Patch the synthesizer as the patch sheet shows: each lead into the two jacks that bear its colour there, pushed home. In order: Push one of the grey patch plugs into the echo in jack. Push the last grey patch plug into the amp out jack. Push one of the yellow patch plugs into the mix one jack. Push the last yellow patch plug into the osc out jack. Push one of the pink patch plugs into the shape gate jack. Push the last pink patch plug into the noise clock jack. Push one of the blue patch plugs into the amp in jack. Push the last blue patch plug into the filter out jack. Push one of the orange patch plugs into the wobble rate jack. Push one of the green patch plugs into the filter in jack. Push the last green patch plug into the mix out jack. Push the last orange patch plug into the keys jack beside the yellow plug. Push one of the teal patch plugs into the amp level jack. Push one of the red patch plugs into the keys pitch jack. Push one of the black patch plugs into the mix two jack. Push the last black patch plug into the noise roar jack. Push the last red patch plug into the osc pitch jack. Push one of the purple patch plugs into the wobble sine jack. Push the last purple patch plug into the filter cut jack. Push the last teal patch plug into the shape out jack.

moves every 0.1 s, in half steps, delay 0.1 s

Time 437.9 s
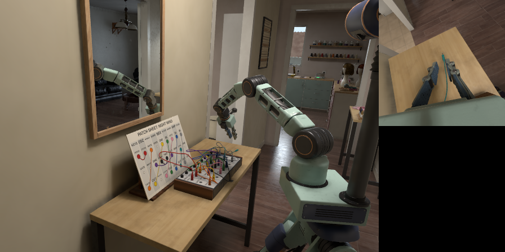C516 R573632657539579547578500437024e573538550

R520556525516502485500
R528566532522502481500
R528572532524500481500
R525568529522500483500
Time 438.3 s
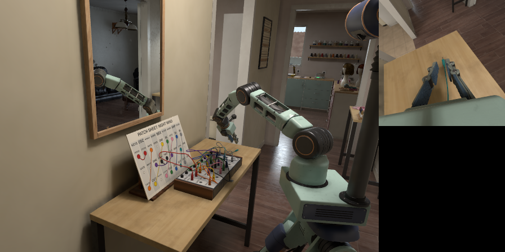C516 R579644663548567557577500436024e564553551

R518556520516500487500
R508546512509500493500
R502532505
R499522502
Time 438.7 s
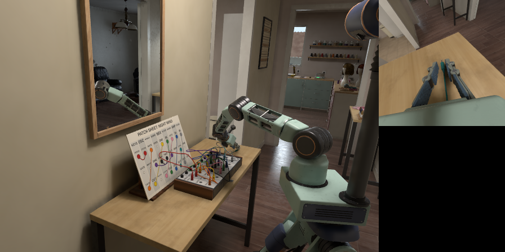C516 R582656666553557562576500435024e561566552

R500512500
hold
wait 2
R500506500
R500508500
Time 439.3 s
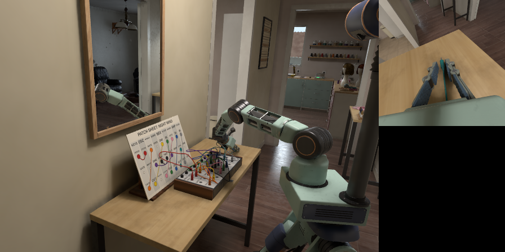C516 R582658666553557563577500436024e561568552

R500510500
hold
hold
R500504500
R500500500
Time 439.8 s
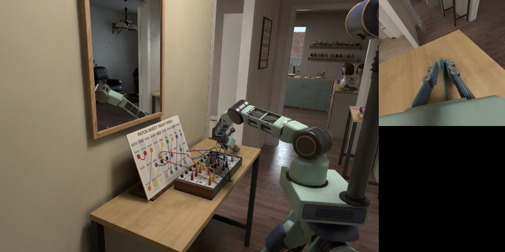C516 R582658666553557563577500436024e561568552

R502500501
R503502503
hold
hold
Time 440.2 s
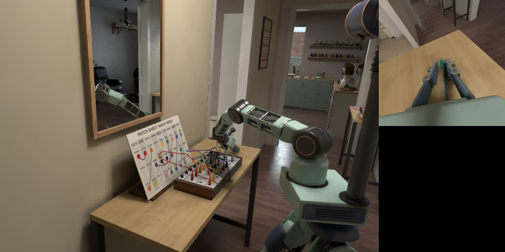C516 R582658667553557563577500436024e561568553

hold
R502502501500500500490
R502502501500500500490
R502502501500500500490
R500502500500500500482
hold
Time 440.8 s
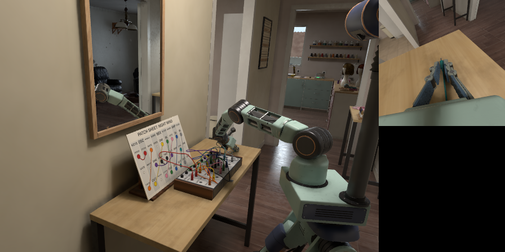C516 R582658667553557563576500436012e561568553

hold
hold
hold
hold
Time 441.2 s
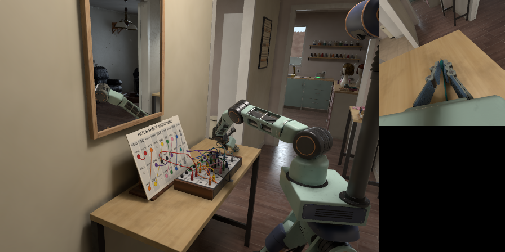C516 R582658667553557563576500436011e561568553

hold
R500486500
R498466499499502504500
R498442495495508507500
R498428489489514511500
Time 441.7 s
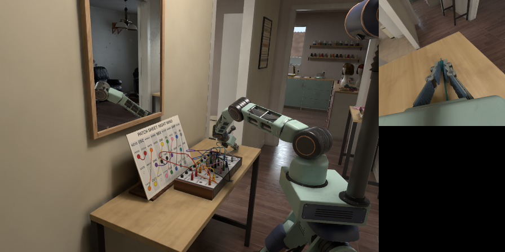C516 R582651666553559561575501434011e562562552

R496426483484518515500
R497426480480522518500
R500430477481526521500
R502432473481526523500
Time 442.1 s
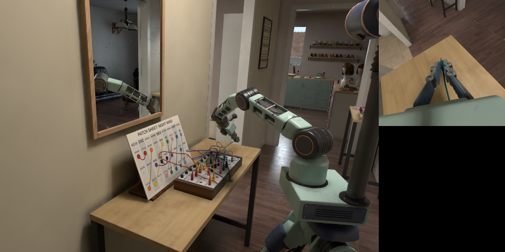C516 R581635662552573544564501423011e571550555

R504438467483526523500
R507440464484526524500
R508446458484526524500
R506450451486526525500
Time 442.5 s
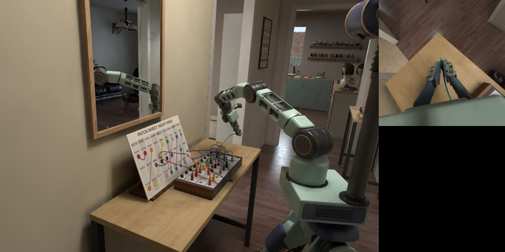C516 R582622654544586525548501412011e579542556

R504454444487526527500
R506458440487526527500
R504462435487526527500
R500468434489526528500
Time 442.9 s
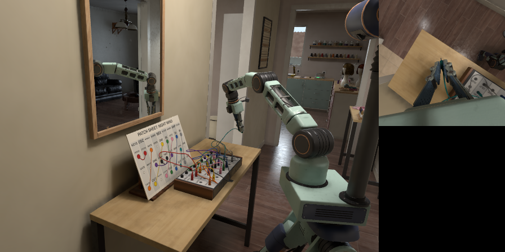C516 R582613641529595510531501405011e587529552

R497472428491526529500
R496476426494526528500
R491482424496526528500
R486486424496524528500
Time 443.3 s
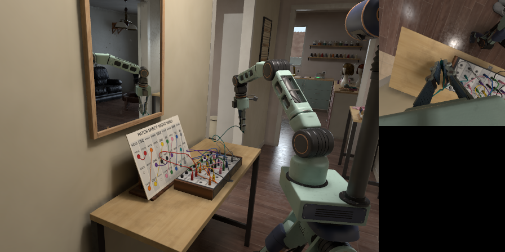C516 R581608625510599503511502401011e596514542

R484492425496524528500
R481500426497524529500
R477504425499524530500
R474506423501524530500
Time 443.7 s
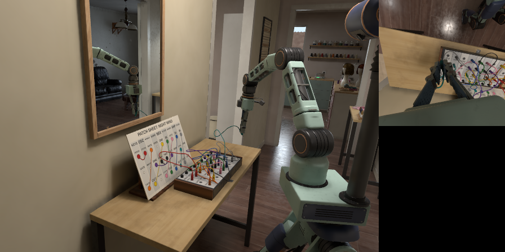C516 R577607609488599502493501400011e603503529

R468512426502526529500
R465516429504524529500
R464524437506524528500
R463534445506524528500
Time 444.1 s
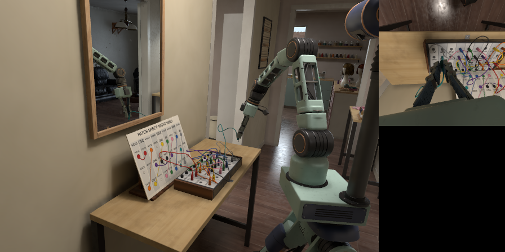C516 R570611594468594510474501403011e609495516

R463550458506524528500
R468560471507522526500
R479564483507520522500
R486566491506516517500
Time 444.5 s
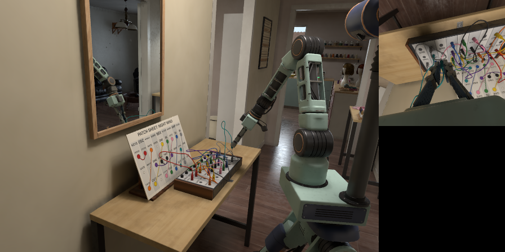C516 R563623586454586521458499409011e613496517

R493564497
R498558499500504504500
R498542499
R500526500
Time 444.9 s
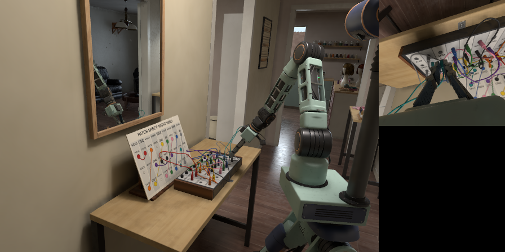C516 R562635586451583525453498412011e620502528

hold
R500504500
hold
hold
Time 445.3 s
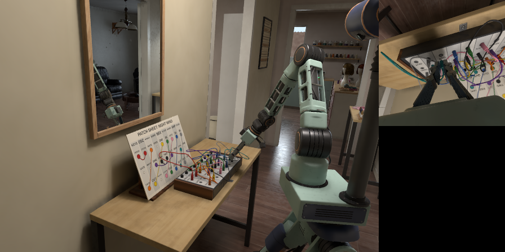C516 R562636586451583525454499411011e621503530

hold
hold
hold
hold
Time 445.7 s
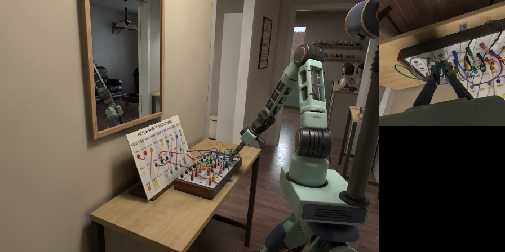C516 R562636586451583525454498411011e621503530

hold
hold
hold
R498506499502500501500
R499512497504500501500
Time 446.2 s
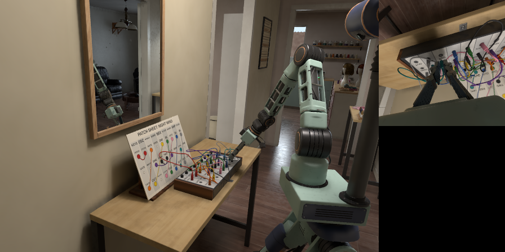C516 R562637586450583525454499411011e622503530

R501512498
R501512498
R498516499e513514516
R500516500
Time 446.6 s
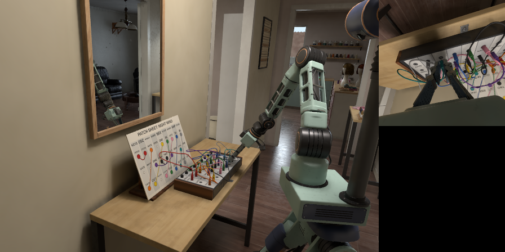C516 R562640585450583526454500411011e625506533

R502510501
hold
hold
R502512501
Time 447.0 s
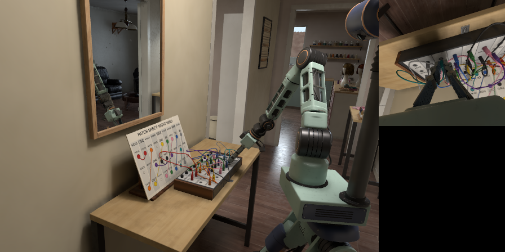C516 R562641585449582526454500411011e625507534

R502514501
hold
hold
R503514499
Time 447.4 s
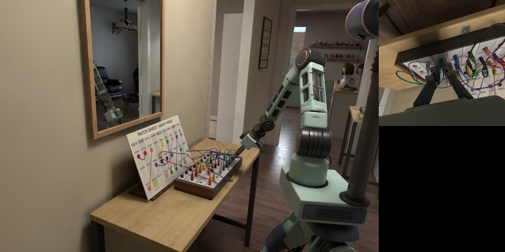C516 R562641585449582526454500411011e625507535

R503520499
R503524499
R503528499497500497500
R503528499
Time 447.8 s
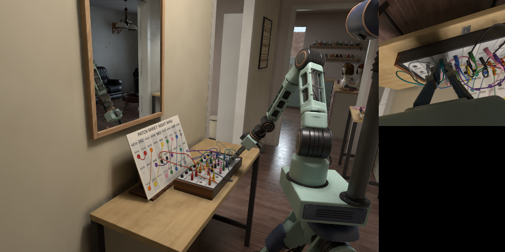C516 R562642586448581527454500411011e624508536

hold
hold
hold
R500508500497500497510
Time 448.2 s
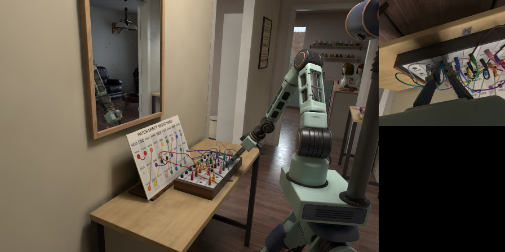C516 R562643585448581527454500411011e624508537

R499498502497500497506
R497488503498500495500e494490489
R497482501498500493500e481482482
R496486500494500489500e460480481
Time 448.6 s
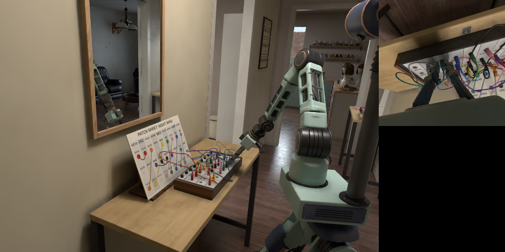C516 R561642586451583525454500411017e623507535

R497490503491500484500e432478476
R495492502490500481500e411480470
R493490502489500479500e401484468
R493490502487500473500e403492469
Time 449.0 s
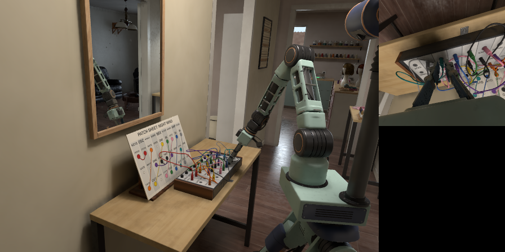C516 R560639586462591518455499411017e606502529

R492492503485502471500e406502472
R494494504486502469500e408510478
R493492502484500468500
R493492502484500468500
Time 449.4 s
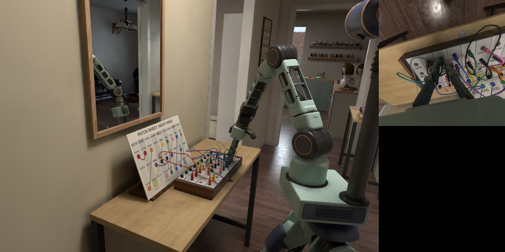C516 R559638587484598508454500411017e587504524

R494494504487500472500
R495496502491500479500
R496496500494502487500
R498498499
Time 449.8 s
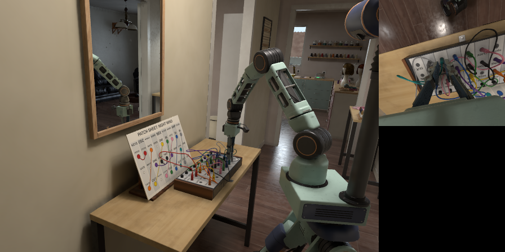C516 R558636587500600500454500411017e577508524

hold
R500500500500498500483
hold
hold
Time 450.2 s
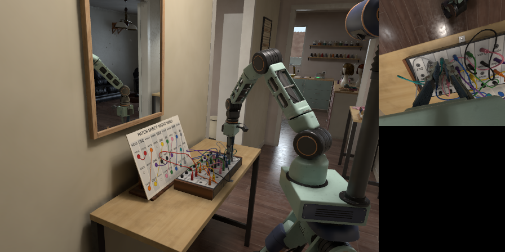C516 R558636587501600500454501411008e577508524

hold
hold
hold
hold
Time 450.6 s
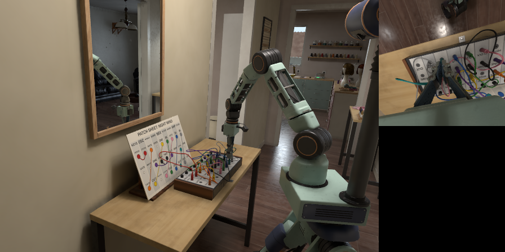C516 R558636587501600500454501411002e577508524

hold
R499508502
R499514502
R500520500
R500526500
